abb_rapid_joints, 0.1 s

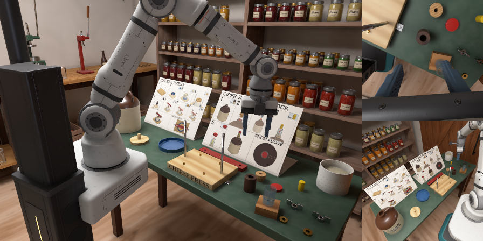R joints 58 25 102 0 54 -77, 335 -440 1024, -1 1 -100, 33 -95 -1, 61. Torso joints 521. Base. Camera -498 -629 1378, 81 47 -36, 50 -86 0
MoveAbsJ [57.8,24.8,102.0,-0.3,53.8,-76.7], vmax, fine, tool0;
g_MoveTo 61.3;
Set_torso [520.6];
Set_base [0.0,0.0,0.0];

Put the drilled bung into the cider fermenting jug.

MoveAbsJ [55.0,31.2,98.7,-0.4,50.6,-80.8], vmax, fine, tool0;
Set_base [0.1,0.0,0.0];
